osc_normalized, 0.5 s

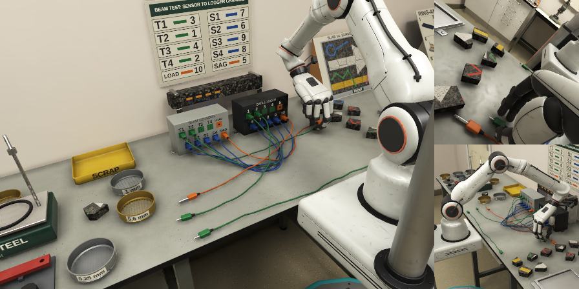R 538 -203 29, 0 -3 -100, -100 -4 0, 19, tips 21 46 177, 34 87 178, 9 87 178, -14 57 94, -30 56 84. Base. Camera -234 552 539, 80 -34 -49, -44 -90 -9

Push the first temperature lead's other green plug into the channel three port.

[0.001, 0.000, -0.061, 0.000, 0.000, 0.000, 0.71, 0.000, 0.000, 0.000, 0.000, 0.000, 0.000, 0.000, 0.000, 0.000, 0.000, 0.000, 0.000, 0.000, 0.000, 0.000, 0.000, 0.000, 0.000]
